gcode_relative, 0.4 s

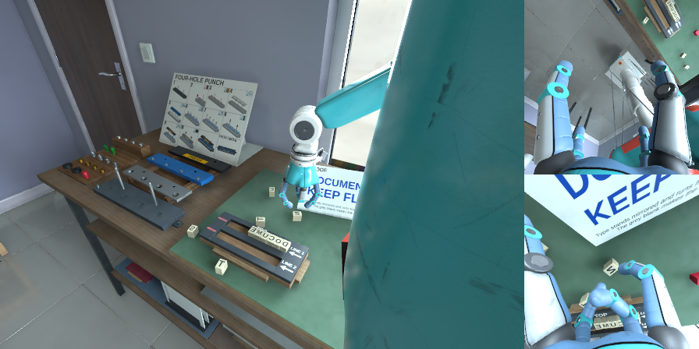R 281 -546 72, 0 0 -100, -51 86 0, 73, tips 0 -104 101, 22 0 123, 0 -17 79, -21 0 124. L 348 -67 477, 0 0 -100, 0 -100 0, 126, tips 0 73 123, 73 0 123, 0 -73 123, -73 0 123. Base. Head -60 32. Camera 120 -78 466, 42 -73 -53, -87 -50 0

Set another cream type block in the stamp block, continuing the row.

T1 G91 G1 X1.6 Y0.8 Z-21.7 A-0.3 B-0.1 C-1.7 S72.8
